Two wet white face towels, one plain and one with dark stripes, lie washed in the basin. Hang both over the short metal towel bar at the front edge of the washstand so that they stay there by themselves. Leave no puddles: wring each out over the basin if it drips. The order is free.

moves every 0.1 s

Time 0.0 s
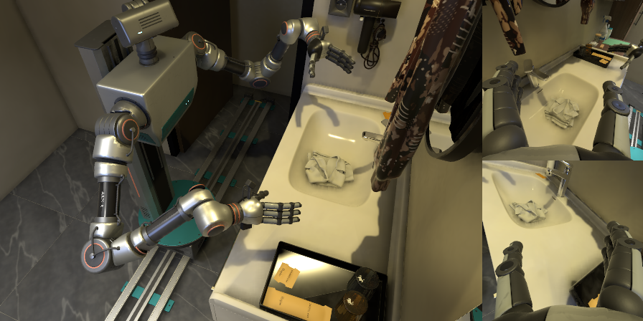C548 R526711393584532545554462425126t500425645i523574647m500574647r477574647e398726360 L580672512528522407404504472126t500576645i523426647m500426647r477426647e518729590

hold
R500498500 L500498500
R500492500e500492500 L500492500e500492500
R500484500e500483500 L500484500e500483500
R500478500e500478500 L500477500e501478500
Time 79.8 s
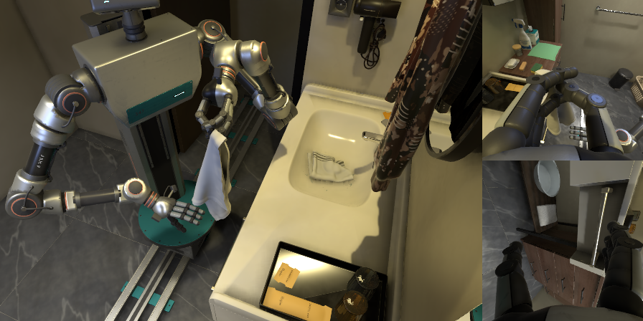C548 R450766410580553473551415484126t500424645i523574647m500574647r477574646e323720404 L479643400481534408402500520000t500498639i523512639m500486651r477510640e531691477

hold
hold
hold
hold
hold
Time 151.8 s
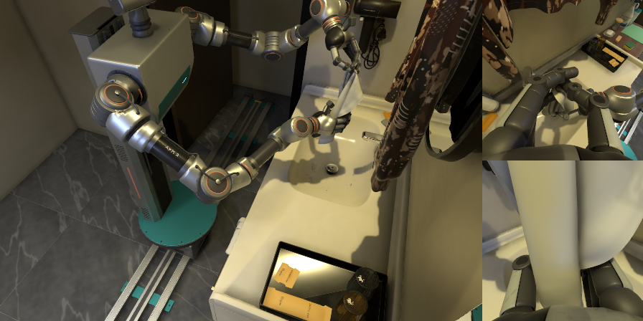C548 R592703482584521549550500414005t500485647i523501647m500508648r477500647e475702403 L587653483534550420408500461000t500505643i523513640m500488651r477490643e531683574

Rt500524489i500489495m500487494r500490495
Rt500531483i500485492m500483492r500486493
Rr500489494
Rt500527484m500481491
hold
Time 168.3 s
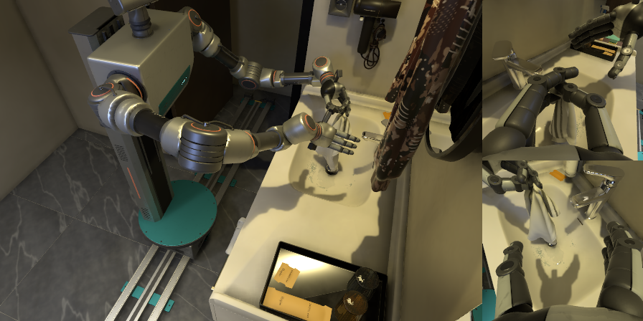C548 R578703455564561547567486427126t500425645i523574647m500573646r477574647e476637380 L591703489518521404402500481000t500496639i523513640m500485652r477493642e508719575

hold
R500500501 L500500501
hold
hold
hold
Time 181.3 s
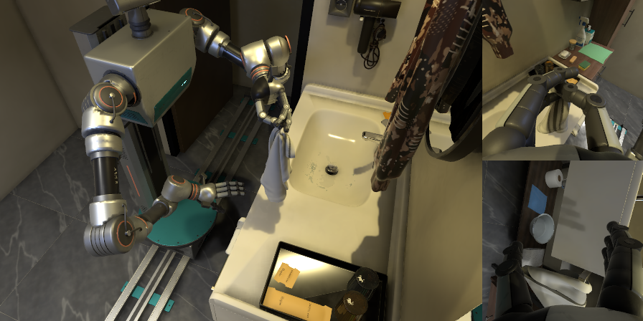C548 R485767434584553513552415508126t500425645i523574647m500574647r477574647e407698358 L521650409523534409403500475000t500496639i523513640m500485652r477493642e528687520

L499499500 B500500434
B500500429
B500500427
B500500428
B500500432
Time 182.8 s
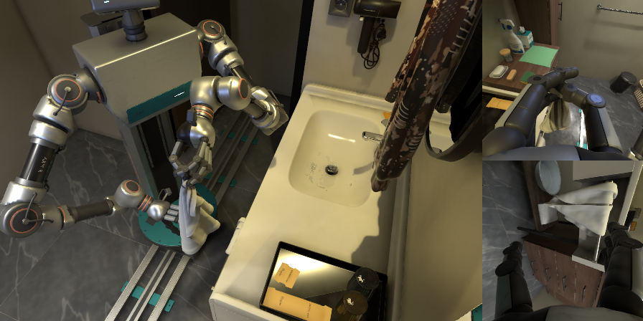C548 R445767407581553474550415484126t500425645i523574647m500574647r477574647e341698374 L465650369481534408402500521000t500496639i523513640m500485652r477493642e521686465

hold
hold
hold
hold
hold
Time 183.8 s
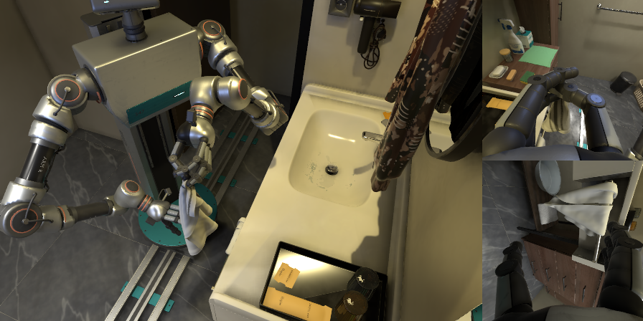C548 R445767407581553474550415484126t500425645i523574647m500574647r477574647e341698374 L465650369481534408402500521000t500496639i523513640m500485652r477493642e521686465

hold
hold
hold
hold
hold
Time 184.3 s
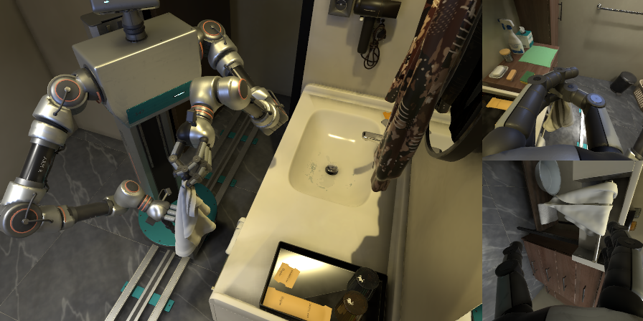C548 R445767407581553474550415484126t500425645i523574647m500574647r477574647e341698374 L465650369481534408402500521000t500496639i523513640m500485652r477493642e521686465

hold
hold
hold
hold
hold
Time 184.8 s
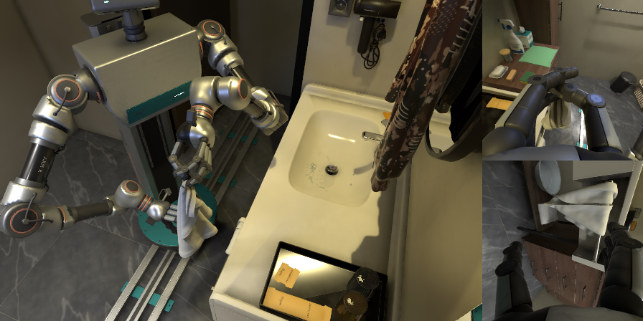C548 R445767407581553474550415484126t500425645i523574647m500574647r477574647e341698374 L465650369481534408402500521000t500496639i523513640m500485652r477493642e521686465

hold
hold
hold
hold
hold
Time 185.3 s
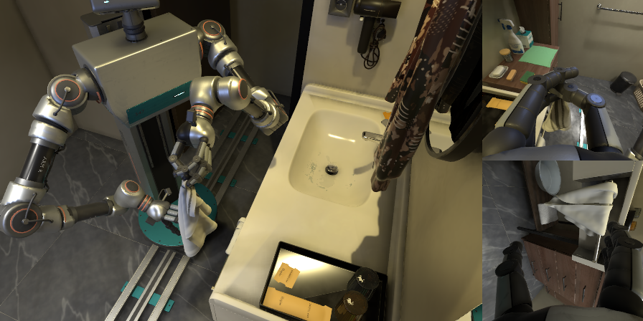C548 R445767407581553474550415484126t500425645i523574647m500574647r477574647e341698374 L465650369481534408402500521000t500496639i523513640m500485652r477493642e521686465

hold
hold
hold
hold
hold
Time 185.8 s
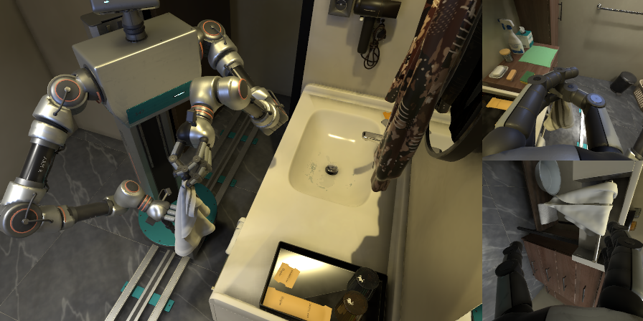C548 R445767407581553474550415484126t500425645i523574647m500574647r477574647e341698374 L465650369481534408402500521000t500496639i523513640m500485652r477493642e521686465

hold
hold
hold
hold
hold
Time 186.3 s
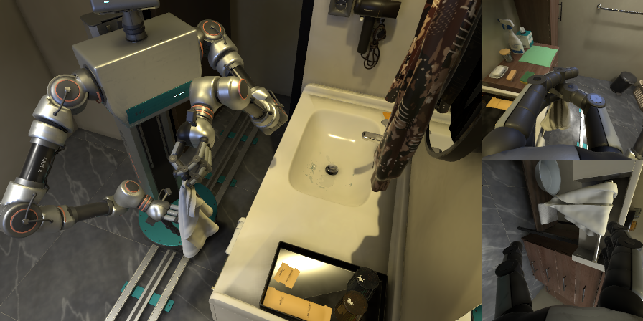C548 R445767407581553474550415484126t500425645i523574647m500574647r477574647e341698374 L465650369481534408402500521000t500496639i523513640m500485652r477493642e521686465

hold
hold
hold
hold
hold
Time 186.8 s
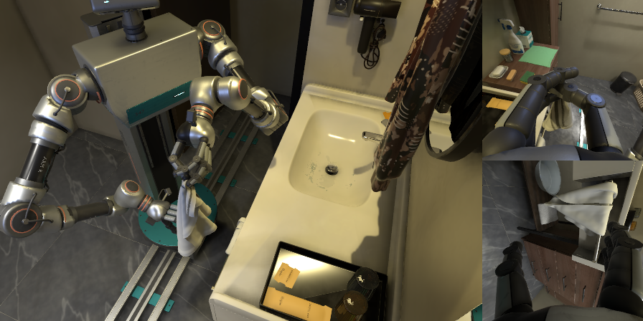C548 R445767407581553474550415483126t500425645i523574647m500574647r477574647e341698374 L465650369481534408402500521000t500496639i523513640m500485652r477493642e521686465

hold
hold
hold
hold
hold
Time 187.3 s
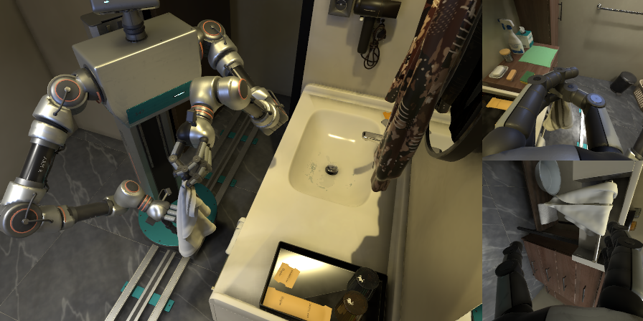C548 R445767407581553474550415484126t500425645i523574647m500574647r477574647e341698374 L465650369481534408402500521000t500496639i523513640m500485652r477493642e521686465

hold
hold
hold
hold
hold
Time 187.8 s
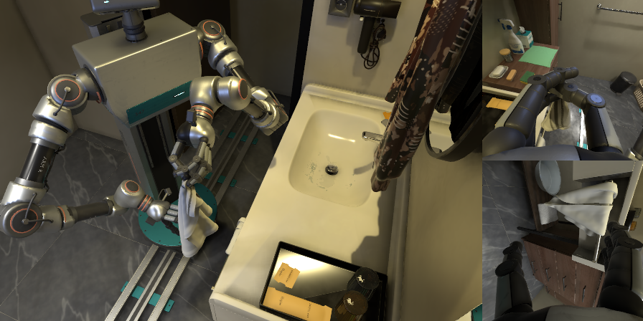C548 R445767407581553474550415484126t500425645i523574647m500574647r477574647e341698374 L465650369481534408402500521000t500496639i523513640m500485652r477493642e521686465

hold
hold
hold
hold
R486499485 L500507501
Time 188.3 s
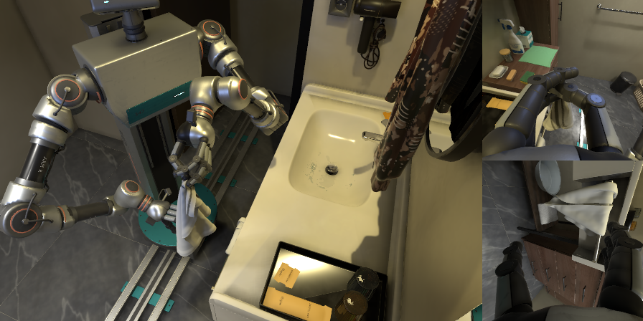C548 R445767407581553474550415484126t500425645i523574647m500574647r477574647e341698374 L465650369481534408402500521000t500496639i523513640m500485652r477493642e521686465

R473499469 L500516501500501500500
R473500460500499500500e468469498 L499525501
R478500457e475470498 L500533501500502500500
R482500454e478474500 L501543502
R485500457e483480501 L501550503500502500500
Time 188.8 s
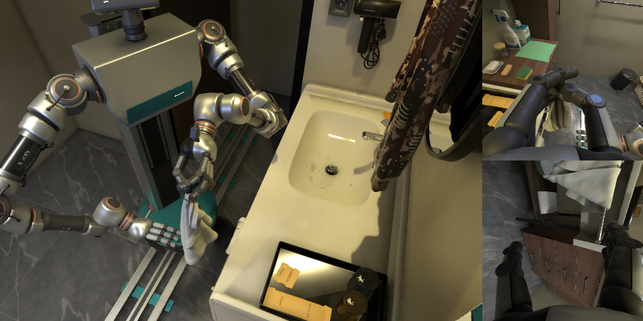C548 R432767386581553474550415484126t500425645i523574647m500574647r477574647e326684374 L465666370479535409403500523000t500496639i523513640m500485652r477493642e522697472

R491500474 L499552503500503500500
R497500491 L500552503500503500500
L502551502
L505549501500502501500e497524525
L507545499500502501500
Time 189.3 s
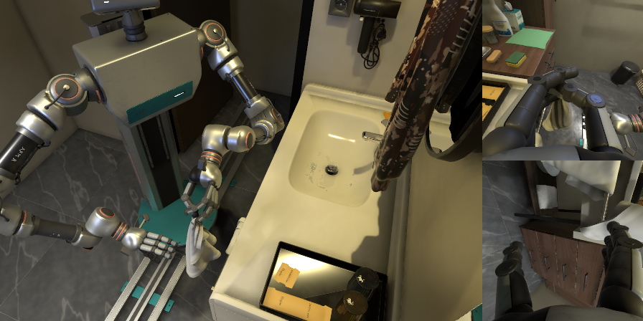C548 R430767379581553474550415484126t500425645i523574647m500574647r477574647e324681374 L466694371475534410404500527000t500496639i523513640m500485652r477493642e521712486

L510541498500502500500
L515535496
L518529494
L522522492
L524515491
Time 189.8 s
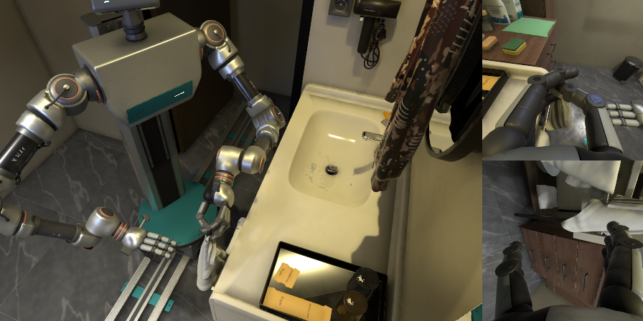C548 R430767379581553474550415484126t500425645i523574647m500574647r477574647e324681374 L475712368473535410404500529000t500496639i523513640m500485652r477493642e524715493

L522509491
L519505492
L515502494
L511501496
L506500498
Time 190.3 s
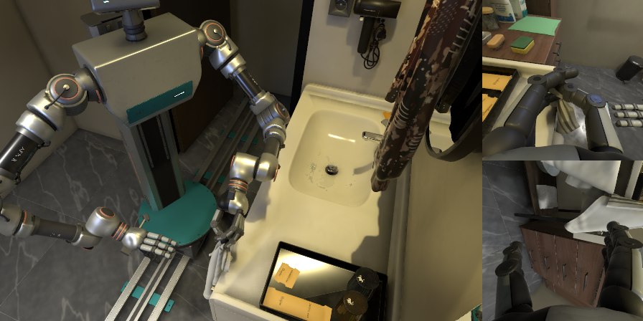C548 R430767379581553474550415484126t500425645i523574647m500574647r477574647e324681374 L484715364473535410404500529000t500496639i523513640m500485652r477493642e528712493

hold
hold
hold
hold
hold
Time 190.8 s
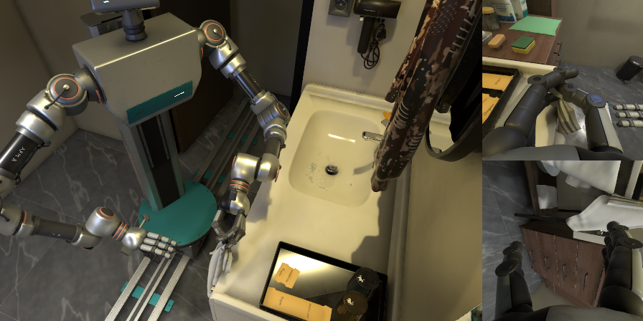C548 R430767379581553474550415484126t500425645i523574647m500574647r477574647e324681374 L485715364473535410404500529000t500496639i523513640m500485652r477493642e528711493

hold
hold
hold
hold
hold
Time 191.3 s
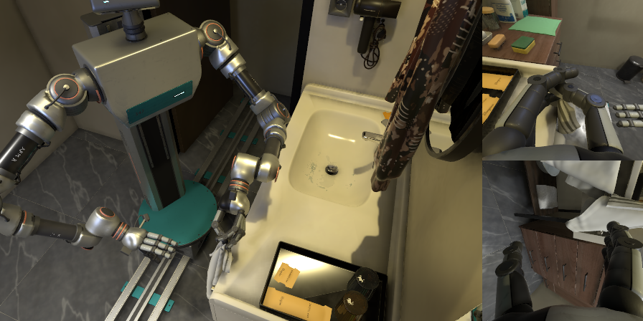C548 R430767379581553474550415484126t500425645i523574647m500574647r477574647e324681374 L485715364473535410404500529000t500496639i523513640m500485652r477493642e528712493

hold
hold
hold
hold
hold
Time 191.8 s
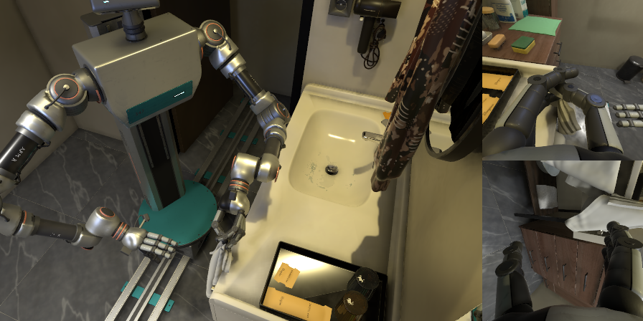C548 R430767379581553474550415484126t500425645i523574647m500574647r477574647e324681374 L485715364473535410404500529000t500496639i523513640m500485652r477493642e528712493

hold
hold
hold
hold
hold
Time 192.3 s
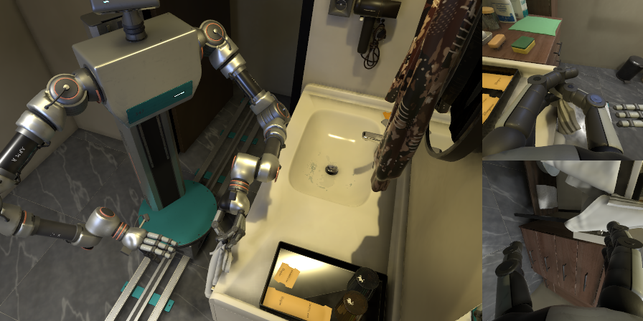C548 R430767379581553474550415484126t500425645i523574647m500574647r477574647e324681374 L485715364473535410404500529000t500496639i523513640m500485652r477493642e528712493

hold
hold
hold
hold
hold
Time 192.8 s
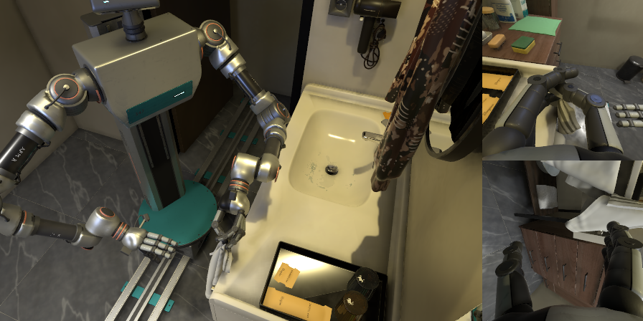C548 R430767379581553474550415484126t500425645i523574647m500574647r477574647e324681374 L485715364473535410404500529000t500496639i523513640m500485652r477493642e528712493

hold
hold
hold
hold
hold
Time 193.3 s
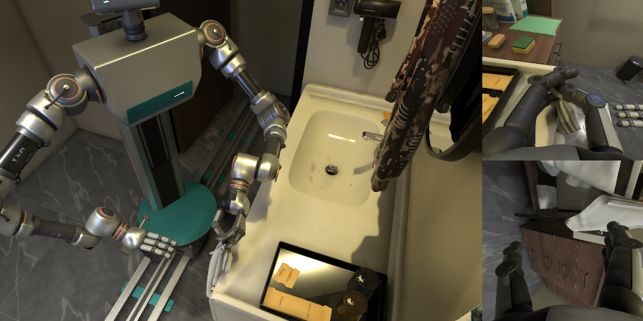C548 R430767379581553474550415484126t500425645i523574647m500574647r477574647e324681374 L485715364473535410404500529000t500496639i523513640m500485652r477493642e528712493

hold
hold
R519501493
R538502487500500499500
R544503485499500498500
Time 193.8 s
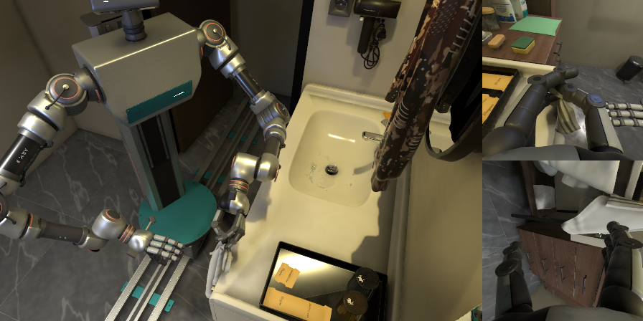C548 R438767376581552474550415484126t500425645i523574647m500574647r477574647e329684372 L484715364473535410404500529000t500496639i523513640m500485652r477493642e528712493

R544503485499500498500e535513490
R543502485499500498500e536511491
R542502485e535511493
R540503486500501499500e533510495
R537504486500501499500e531509497
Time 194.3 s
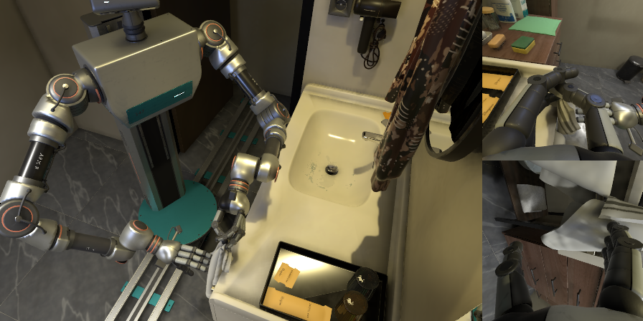C548 R462769368583549474547413485126t500425645i523574647m500574647r477574647e348690368 L485716364473535410404500529000t500496639i523513640m500485652r477493642e528712493

R534504487e529508498 L500503500
R531504488e527507499 L500506501
R529505489e526507500 L500507500
R528506488e525507501 L501507500
R529506488m500499500e526507502 L502506499
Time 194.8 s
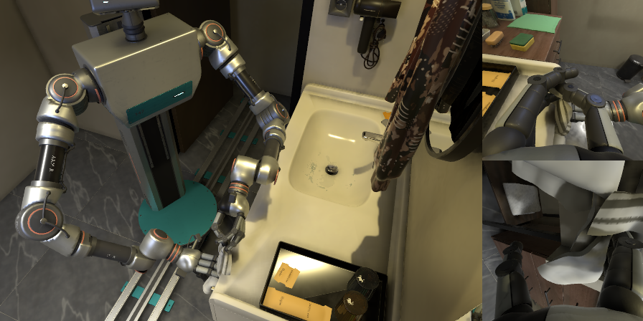C548 R478772361584547473545412485126t500425645i523576646m500575647r477574647e362695368 L484719364473535410404500529000t500496639i523513640m500485652r477493642e528713493

R529505488i500498501e526505502 L502505499
R522504491t500505500i500492501m500494500r500494500e521500500
Rt500511500i500486501m500488500r500488500
R510501495t500511500i500487501m500487501r500486501 L503496501
Rt500509499i500488500m500488500r500487500
